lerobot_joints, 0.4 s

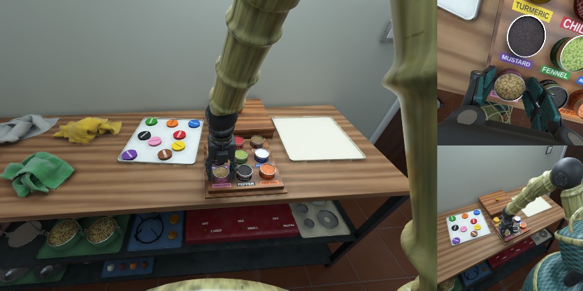R joints 153 -13 20 121 3 -29 16, 576 2 875, 0 0 -100, 9 -100 0, 64. Torso joints 526. Base. Head 1 41. Camera 134 2 1382, 75 2 -66, 2 -100 0
{"j1.pos": 153.1, "j2.pos": -12.7, "j3.pos": 20.5, "j4.pos": 121.4, "j5.pos": 2.5, "j6.pos": -29.1, "j7.pos": 16.3, "grip.pos": 57, "t1.pos": 525.9, "forward.pos": 0.0, "left.pos": 0.0, "turn_left.pos": 0.0, "pan.pos": 1.2, "tilt.pos": 41.2}

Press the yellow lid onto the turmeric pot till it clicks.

{"j1.pos": 155.3, "j2.pos": -11.9, "j3.pos": 20.9, "j4.pos": 121.2, "j5.pos": 2.5, "j6.pos": -31.6, "j7.pos": 16.3, "grip.pos": 64, "t1.pos": 526.0, "forward.pos": 0.0, "left.pos": 0.0, "turn_left.pos": 0.0, "pan.pos": 1.2, "tilt.pos": 41.2}
